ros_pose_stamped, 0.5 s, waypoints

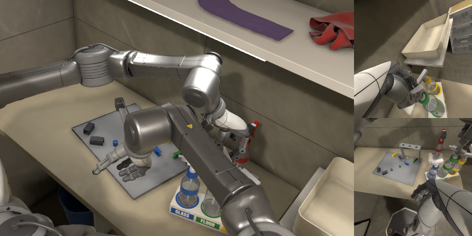R 362 -74 299, -52 45 -72, 82 3 -57, 71, tips 11 7 134, 25 95 135, 7 94 135, -11 96 131. L 655 -200 280, -4 -2 -100, -86 51 2, 11, tips 16 -35 134, 27 -62 136, 8 -62 136, -11 -47 60. Base. Camera 29 -606 976, 55 55 -63, 76 -65 10
right_pose: {position: {x: 0.3618, y: -0.0742, z: 0.2985}, orientation: {x: -0.694, y: -0.617, z: 0.048, w: 0.369}}
right_gripper: {position: 0.0715}
right_thumb: {thumb_x: 0.0115, thumb_y: 0.0070, thumb_z: 0.1337}
right_index: {index_x: 0.0249, index_y: 0.0950, index_z: 0.1354}
right_middle: {middle_x: 0.0066, middle_y: 0.0943, middle_z: 0.1350}
right_ring: {ring_x: -0.0110, ring_y: 0.0956, ring_z: 0.1308}
left_pose: {position: {x: 0.6550, y: -0.1998, z: 0.2795}, orientation: {x: 0.495, y: -0.869, z: 0.000, w: 0.023}}
left_gripper: {position: 0.0108}
left_thumb: {thumb_x: 0.0160, thumb_y: -0.0349, thumb_z: 0.1341}
left_index: {index_x: 0.0266, index_y: -0.0621, index_z: 0.1356}
left_middle: {middle_x: 0.0075, middle_y: -0.0616, middle_z: 0.1359}
left_ring: {ring_x: -0.0109, ring_y: -0.0468, ring_z: 0.0602}
base: {forward: 0.0000, left: 0.0000, turn_left: 0.000}

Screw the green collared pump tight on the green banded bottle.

right_pose: {position: {x: 0.3621, y: -0.0710, z: 0.2977}, orientation: {x: -0.694, y: -0.617, z: 0.048, w: 0.369}}
right_gripper: {position: 0.0717}
right_thumb: {thumb_x: 0.0111, thumb_y: 0.0070, thumb_z: 0.1335}
right_index: {index_x: 0.0249, index_y: 0.0952, index_z: 0.1355}
right_middle: {middle_x: 0.0066, middle_y: 0.0944, middle_z: 0.1348}
right_ring: {ring_x: -0.0109, ring_y: 0.0957, ring_z: 0.1308}
left_pose: {position: {x: 0.6550, y: -0.1978, z: 0.2803}, orientation: {x: 0.495, y: -0.869, z: 0.000, w: 0.023}}
left_gripper: {position: 0.0000}
left_thumb: {thumb_x: 0.0095, thumb_y: -0.0558, thumb_z: 0.1269}
left_index: {index_x: 0.0240, index_y: -0.0522, index_z: 0.1319}
left_middle: {middle_x: 0.0063, middle_y: -0.0524, middle_z: 0.1315}
left_ring: {ring_x: -0.0109, ring_y: -0.0466, ring_z: 0.0602}
base: {forward: -0.0001, left: 0.0000, turn_left: 0.000}
